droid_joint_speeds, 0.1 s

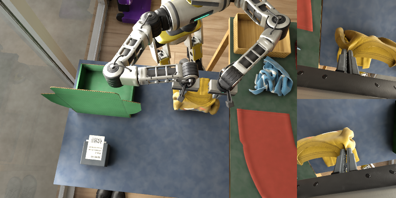R joints 105 57 -89 123 101 -97 99, 361 -212 210, 4 -3 -100, -53 -85 0, 4. L joints 108 -1 -97 73 -72 86 -139, 444 -81 210, 3 -3 -100, -53 -85 1, 3. Torso joints 380. Base. Camera 606 -496 1220, -27 12 -96, 43 90 0

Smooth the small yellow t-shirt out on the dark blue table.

[-0.03, -0.09, 0.00, -0.06, -0.01, 0.02, -0.10, 0.94, 0.04, 0.07, -0.03, 0.09, -0.02, 0.01, 0.14, 1.00, 0.000, 0.008, 0.000, -0.09]
